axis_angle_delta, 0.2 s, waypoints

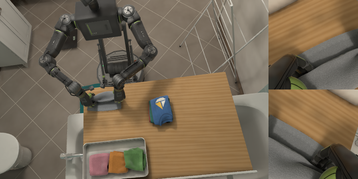R 549 -99 889, -46 21 -86, 89 3 -46, 38, tips 15 18 125, 21 72 127, 4 71 126, -14 68 124, -30 71 113. L 540 58 891, -45 -24 -86, -88 -3 47, 40, tips 15 -20 125, 21 -75 126, 4 -75 126, -13 -70 123, -29 -74 111. Base. Camera 1077 297 2248, -38 -7 -92, 8 99 -11

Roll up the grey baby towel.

right position: 0.7 0.0 0.3; rotation: 0.10 -1.00 0.00 3.1; gripper: 6.9; thumb: 0.0 -1.4 -0.1; index: 0.0 1.7 -0.1; middle: 0.0 1.7 -0.1; ring: 0.1 1.9 -0.1; little: 0.1 1.7 -0.3
left position: 0.7 0.0 0.2; rotation: 0.10 -0.99 0.00 3.1; gripper: 7.0; thumb: 0.0 1.5 -0.1; index: 0.0 -1.4 -0.1; middle: 0.0 -1.4 -0.1; ring: 0.0 -1.7 -0.1; little: 0.1 -1.6 -0.3
base: 0.0 0.0 0.0
